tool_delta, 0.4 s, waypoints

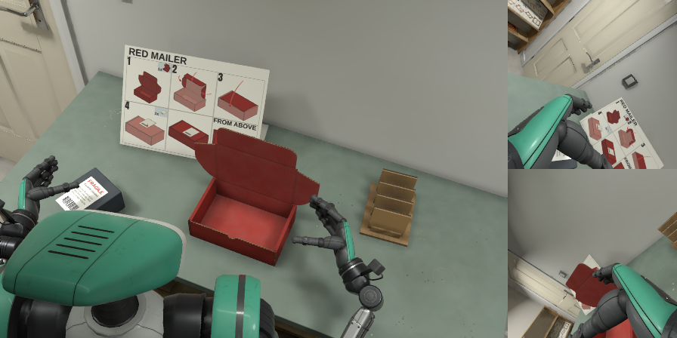R 147 1052 699, -91 -13 40, 41 -4 91, 96, tips 15 -12 123, 21 106 124, 4 106 125, -13 107 122, -28 104 102. L -434 1058 827, 75 1 66, 66 -14 -74, 96, tips 15 12 123, 21 -106 124, 4 -106 125, -13 -107 122, -28 -104 102. Base. Camera 1280, 2 78 63, 100 -3 0

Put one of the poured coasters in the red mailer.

R500501499500497500500t500502501i500498501m500498500r500498500l500499501 L500500500 B500500500
